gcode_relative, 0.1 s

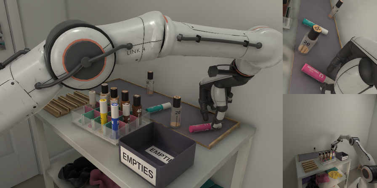R 759 -205 844, 0 -1 -100, 56 83 -1, 16, tips 21 40 176, 22 93 178, 9 62 105, -14 57 94, -30 56 84. Base. Camera 115 -455 1200, 71 60 -38, 65 -76 1

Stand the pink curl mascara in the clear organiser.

G91 G1 X-0.9 Y-0.4 Z-3.4 A0.0 B0.0 C0.0 S11.2
M100 (thumb) 0.1 2.2 -1.0
M100 (index) 0.1 -1.2 -0.8
M100 (middle) 0.1 -0.5 -1.7
M100 (ring) 0.0 0.0 -1.1
